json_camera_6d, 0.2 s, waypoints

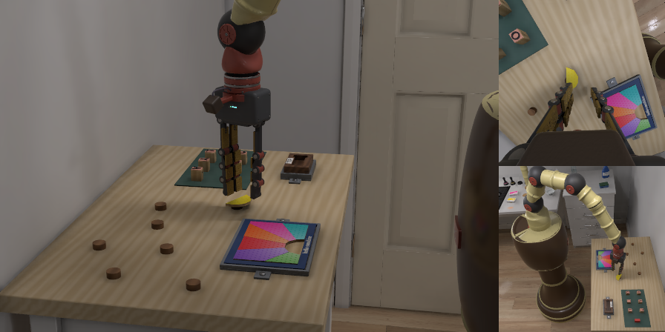R -10 33 1380, 1 95 31, 81 17 -56, 39. Base. Camera 533, -1 -95 -32
{"arm": {"position": [-0.010, 0.033, 1.380], "rotation": [0.587, -0.257, 0.768, 0.810, 0.171, -0.562], "gripper": 0.039}, "base": [0.000, 0.000, 0.000]}

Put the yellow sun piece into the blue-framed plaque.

{"arm": {"position": [-0.015, 0.030, 1.407], "rotation": [0.644, -0.253, 0.722, 0.765, 0.202, -0.611], "gripper": 0.039}, "base": [0.000, 0.000, 0.000]}
